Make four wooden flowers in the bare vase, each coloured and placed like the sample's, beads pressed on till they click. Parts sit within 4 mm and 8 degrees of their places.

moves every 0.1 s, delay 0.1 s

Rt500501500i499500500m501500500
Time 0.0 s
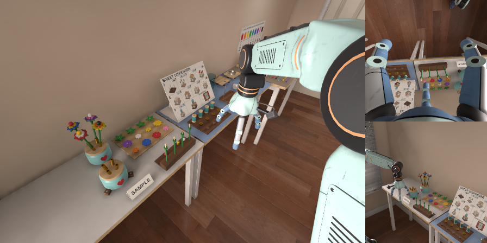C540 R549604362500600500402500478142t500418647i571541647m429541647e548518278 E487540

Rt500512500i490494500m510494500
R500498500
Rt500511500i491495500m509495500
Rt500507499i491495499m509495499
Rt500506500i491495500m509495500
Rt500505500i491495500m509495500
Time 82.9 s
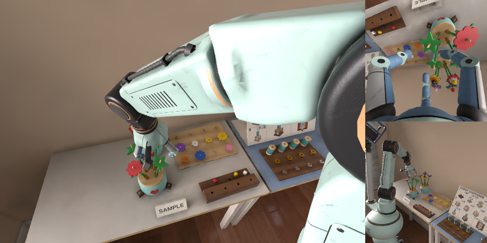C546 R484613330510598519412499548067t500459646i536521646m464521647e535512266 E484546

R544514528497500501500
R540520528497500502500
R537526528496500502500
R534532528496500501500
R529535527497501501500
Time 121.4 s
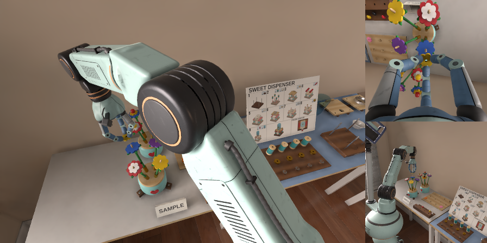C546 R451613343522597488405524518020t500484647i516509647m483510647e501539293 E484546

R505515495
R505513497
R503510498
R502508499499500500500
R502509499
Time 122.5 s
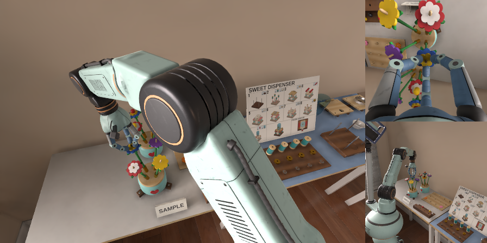C546 R454623341523596488405525518020t500484647i516509647m483510647e502538293 E484546

Rt500493499i504502498m497501498
R500498501t500485500i511506500m490506500
R499489502t500484500i513508501m488508500
R501479503t500489500i510506501m490506501
R518477503501500501500t500496500
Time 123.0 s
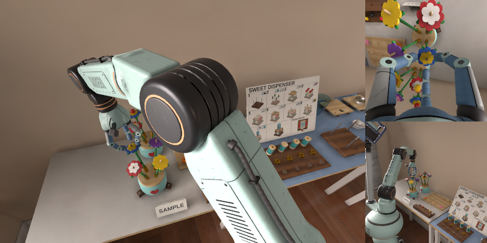C546 R454619341523597487405525518043t500469646i525514646m475514646e502538293 E484546

R537480504502500502500i501501500m499501500
R548487504502500503500t500501500
R551497505502500504500
R550507506502501504500
R547515508502501503500
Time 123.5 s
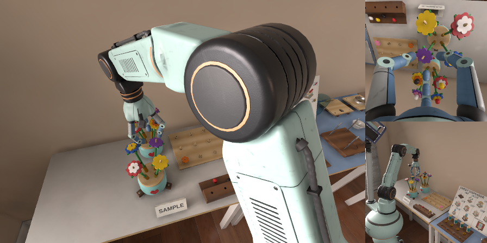C546 R475613344517598491404519519048t500468646i528516646m472516646e516526288 E484546

R543523509502501503500
R538529510503501504500
R534535511503500505500
R528539511503500504500
R522543512503501504500
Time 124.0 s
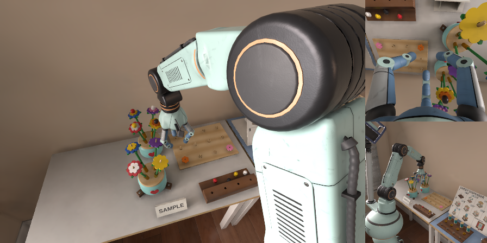C546 R496629349509599495403510521048t500468646i528516646m472516646e527522287 E484546

R516546512503501504500
R512548513503500504500
R508547513502500504500
R504548512502501503500
R501548511502501502500
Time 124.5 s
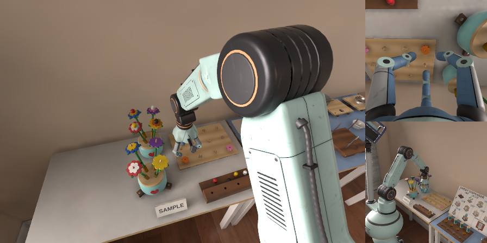C546 R503654356502600499402502522048t500468646i528516646m472516646e527529298 E484546

R499539508502500502500
R499529505
R500515502
hold
R500500500
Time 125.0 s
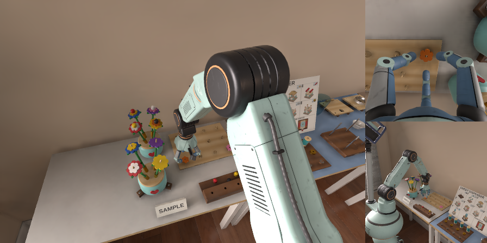C546 R503670359500600501403500522048t500468646i528516646m472516646e524539309 E484546

hold
R500501500t500505500i495497500m505497500
R500507499t500511500i490494500m510494500
R500512498t500511500i490494500
R499512499t500511500i490494500m510494500
R499508499t500501500i498498499m502498499
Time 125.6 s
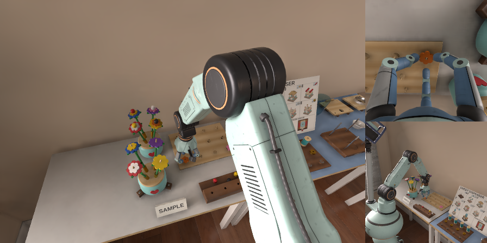C546 R503673359500600501403500522031t500477646i520512647m479512647e524541310 E484546

R500504499t500505498i493496497m507496497
Rt500501500i498499500m501499500
Rt500505499i494497498m506497498
Rt500508497i489494495m511494495
Rt500510496i487493493m514492493
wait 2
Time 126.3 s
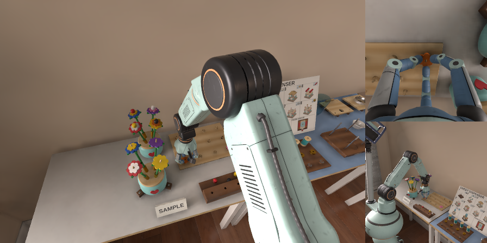C546 R503675359500600501403500522020t500483646i516509646m483509646e523542311 E484546

R500500500
R500491500500500501500
R500479499
R499463496501501502500
R498452492502502503500
R495447488502503504500
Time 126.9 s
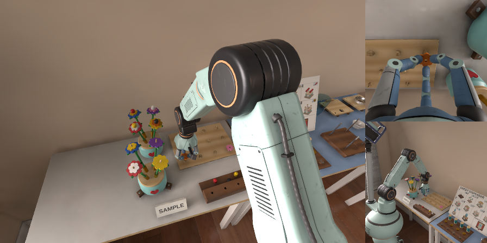C546 R503663357497600502403497523020t500483646i516509646m484509646e525536306 E484546

R493449483502503504500
R492450479502503505500
R490451477502503506500
R489453474502504506500
R488455472502504506500
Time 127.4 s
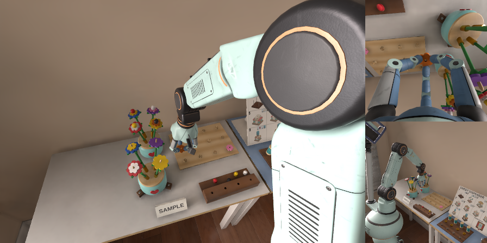C546 R498635347488599508405486529020t500483646i516509646m484509646e533519284 E484546

R486456470502503506500
R485458469501503506500
R483461466501503505500
R482467466501502504500
R484485475500501503500
